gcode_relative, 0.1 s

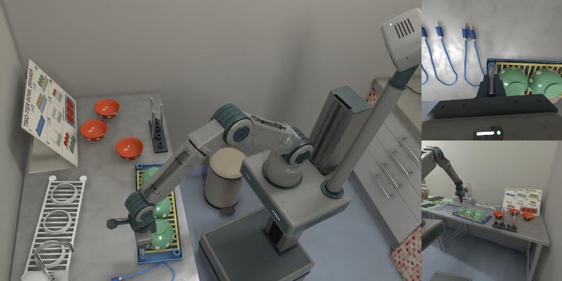R 664 37 930, 0 0 -100, -20 -98 0, 11. Base. Camera 845 584 2047, -40 -56 -72, -87 47 11

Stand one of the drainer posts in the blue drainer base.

G91 G1 X-0.1 Y0.0 Z-5.3 A0.0 B0.0 C0.0 S0.0
